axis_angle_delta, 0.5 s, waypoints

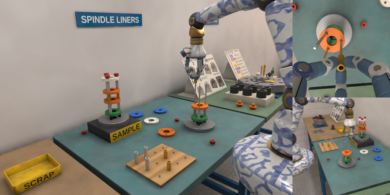R 519 -106 1072, 0 0 -100, 83 -55 0, 10, tips 0 -13 146, 11 6 147, -11 6 147. Base. Camera -78 755 1289, 71 -64 -29, -68 -73 -4

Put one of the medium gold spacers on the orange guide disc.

position: 0.1 0.1 -5.2; rotation: -0.44 0.90 0.00 17.5; gripper: 0.0; thumb: 0.0 0.4 -0.2; index: -0.5 -0.3 -0.3; middle: 0.5 -0.4 -0.3
base: 0.0 0.0 0.0
